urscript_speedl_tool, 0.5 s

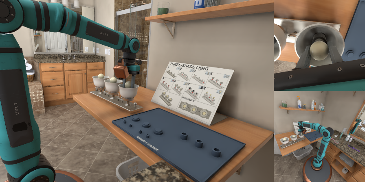R -37 222 919, 0 100 0, 88 0 -48, 43. Base. Camera 1156, 1 26 97, 100 -5 0

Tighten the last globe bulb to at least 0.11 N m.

speedl(in_tool([0.001, 0.000, -0.001, 0.00, 0.00, -0.87]), a=5)
rq_move(132)
set_base([0.000, 0.000, 0.000])
